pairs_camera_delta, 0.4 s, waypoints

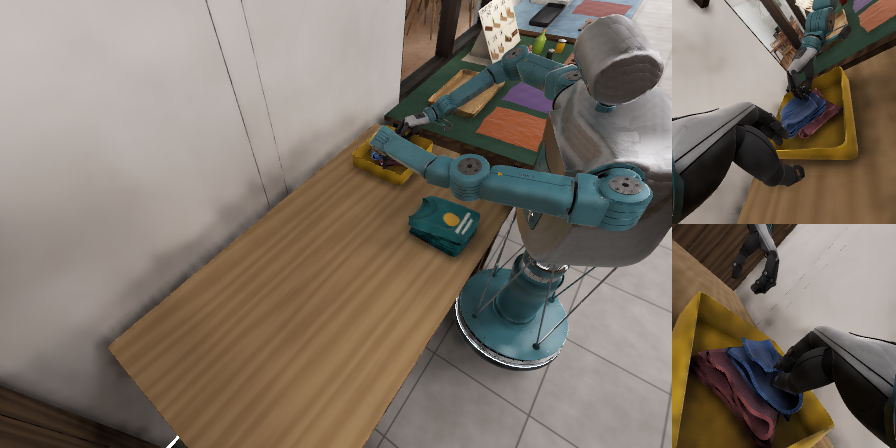R 268 -347 1421, -48 68 55, -84 -16 -53, 0, tips 15 38 126, 22 52 126, 4 52 127. L 174 -235 1238, 7 53 85, -2 85 -53, 47, tips 15 -16 124, 21 -78 125, 4 -78 125. Base. Camera 1719, -7 -66 -75

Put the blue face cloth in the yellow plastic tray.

R: position x=+3 y=-3 z=-4 rotation rx=-0.5 ry=-1.9 rz=-1.9 thumb thumb_x=+1 thumb_y=+17 thumb_z=-6 index index_x=-1 index_y=-10 index_z=-4 middle middle_x=+1 middle_y=-7 middle_z=-4 | L: grip=+1 thumb thumb_x=+0 thumb_y=+0 thumb_z=+0 index index_x=+0 index_y=+0 index_z=+0 middle middle_x=+0 middle_y=+0 middle_z=+0 | base forward=+0 left=+0 turn_left=+0.0
